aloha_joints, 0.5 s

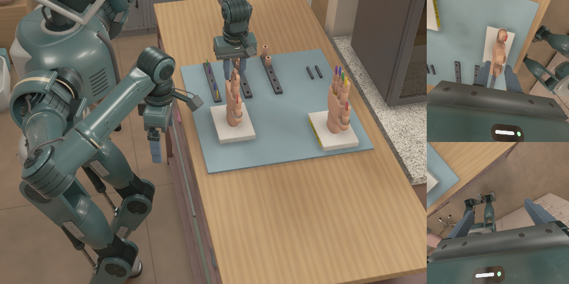R joints 129 64 -92 110 -61 114 -128, 353 -298 1219, 0 0 -100, 0 -100 0, 110. L joints 116 29 -105 94 112 -87 -9, 466 107 1097, 0 0 -100, -94 -34 0, 32. Torso joints 423. Base. Camera 619 -1283 2215, -11 70 -70, 99 15 0
[2.019, 0.501, -1.836, 1.633, 1.959, -1.512, -0.151, 0.29, 2.253, 1.115, -1.613, 1.912, -1.073, 1.992, -2.242, 1.00, 0.423, 0.000, 0.000, 0.000]

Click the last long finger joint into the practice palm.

[2.082, 0.542, -1.824, 1.597, 2.006, -1.585, -0.219, 0.29, 2.254, 1.111, -1.612, 1.910, -1.071, 1.993, -2.241, 1.00, 0.423, 0.000, 0.000, 0.000]
